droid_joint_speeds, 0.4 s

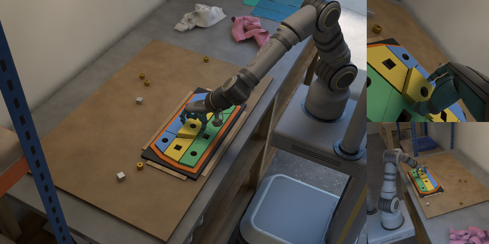R joints -48 21 14 104 -59 49 99, 381 358 906, 8 0 -100, 100 0 8, 32, tips 13 8 104, 13 69 105, 5 37 53. Torso joints 481. Base. Camera -33 1183 1798, 34 -64 -69, -87 -48 1

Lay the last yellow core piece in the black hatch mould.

[0.08, 0.06, 0.03, -0.09, 0.17, -0.02, -0.18, 0.79, 0.000, 0.000, 0.000, 0.000, 0.000, 0.000, 0.000, 0.000, 0.000, 0.000, 0.000, 0.000, 0.000]
